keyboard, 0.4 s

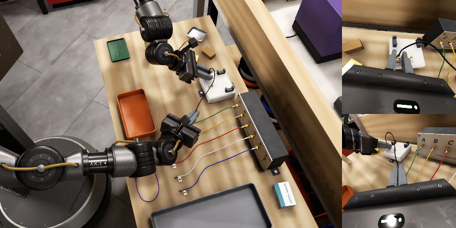R 64 879 522, 50 34 79, 84 0 -54, 1. L 120 900 696, 81 59 5, 7 0 -100, 15. Camera 1758, -1 86 51, 100 1 0

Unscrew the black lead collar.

R> x1 L> f1 w1 e20
